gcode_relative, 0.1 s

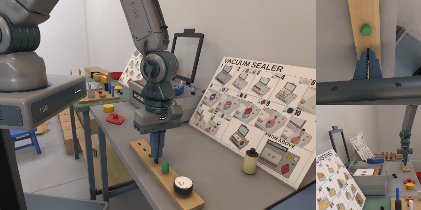R 509 -115 45, 0 0 -100, -81 -58 0, 3. Camera 560 -583 337, -10 94 -32, 99 12 3

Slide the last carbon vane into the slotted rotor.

G91 G1 X0.2 Y12.0 Z12.5 A0.0 B0.0 C3.5 S0.0
